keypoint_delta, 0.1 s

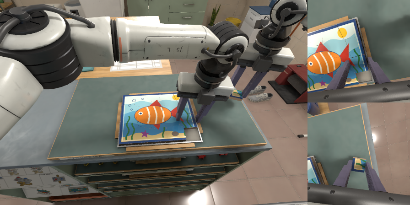R 295 363 349, 0 100 0, 96 0 -29, 41. L 115 394 263, -8 100 1, 100 8 -5, 57. Base. Head -5 50. Camera 437, 0 77 64, 100 0 0

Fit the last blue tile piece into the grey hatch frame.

R500500500504500499496500501 L500496500508502500492500500 B500500500 E499499
